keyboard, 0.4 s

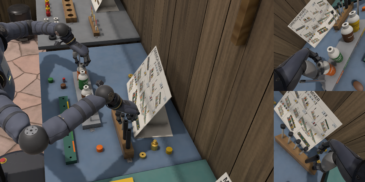R 5 956 941, 0 100 0, 89 0 46, 37, tips 15 20 125, 23 72 126, 6 72 126, -10 40 66, -22 39 59. L -255 996 1393, 0 100 0, -98 0 22, 16, tips 15 -30 124, 24 -61 126, 6 -61 125, -10 -43 56, -22 -42 50. Base. Camera 1129, 3 64 77, 100 -5 0

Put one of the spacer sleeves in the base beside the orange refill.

R> f26 s1 x15 thumb 0 4 0 index 0 -9 0 middle 0 -7 0 L> x15
